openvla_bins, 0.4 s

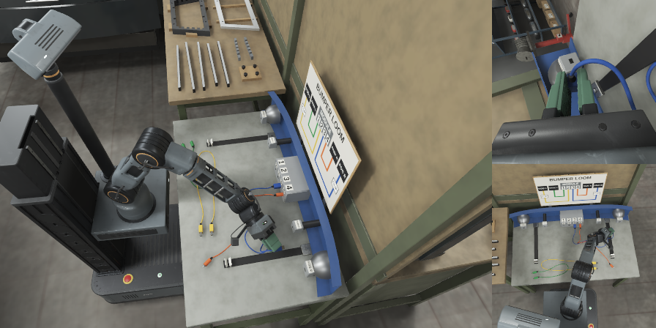R 95 276 1035, 59 81 -5, -37 32 87, 13. Base. Camera 1092, 3 -58 -81

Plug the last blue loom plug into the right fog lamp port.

147 166 103 91 182 108 0 128 128 128
